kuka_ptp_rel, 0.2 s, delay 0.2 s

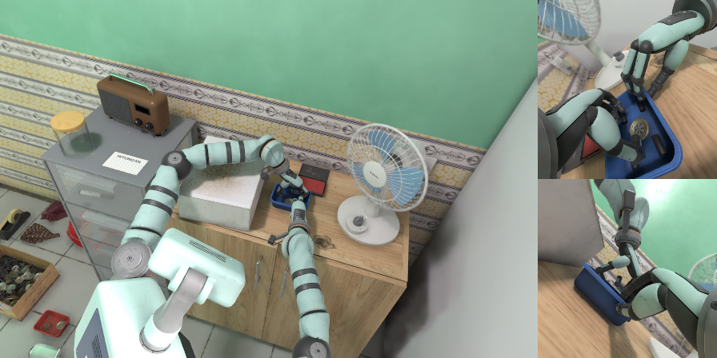R joints 115 17 -67 64 -159 24 -131, 700 265 43, 42 59 -70, 41 56 72, 6, tips 13 31 104, 18 49 105, 4 50 105. L joints 131 82 -98 72 -71 68 140, 714 316 31, -7 -10 -99, -82 57 0, 29, tips 13 -10 91, 13 -68 91, 5 -37 62. Torso joints 20. Camera 181 -351 953, 39 60 -70, 88 -47 8

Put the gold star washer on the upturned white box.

R: GRIP(3.6)
L: PTP_REL {A1 -1.12, A2 0.09, A3 0.12, A4 0.55, A5 0.35, A6 -1.35, A7 0.20}
L: GRIP(29.5)
